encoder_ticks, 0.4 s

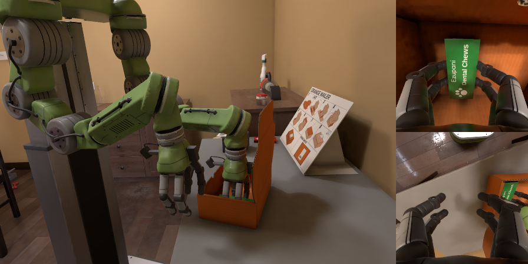R joints 6 -33 80 69 131 143 34, 454 -211 934, 11 10 -99, 5 99 10, 60, tips 19 -38 147, 18 38 146, -18 38 146, -18 -38 147. L joints -26 10 45 40 39 -117 -27, 527 -19 819, 0 1 -100, 5 100 1, 48, tips 19 31 146, 18 -32 146, -18 -32 146, -18 32 146. Torso joints 725. Base. Camera 685 -691 1255, -36 89 -29, 93 35 -7
2119,1676,2956,2833,3536,3669,2432,60,19,-38,147,18,38,146,-18,38,146,-18,-38,147,1752,2163,2564,2499,2490,717,1735,48,19,31,146,18,-32,146,-18,-32,146,-18,32,146,725,0,0,2048

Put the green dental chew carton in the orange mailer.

2119,1677,2955,2831,3537,3669,2432,60,19,-39,146,18,37,147,-18,38,147,-18,-37,146,1752,2161,2561,2501,2486,724,1732,47,19,33,146,18,-33,146,-18,-33,146,-18,33,146,725,0,0,2048
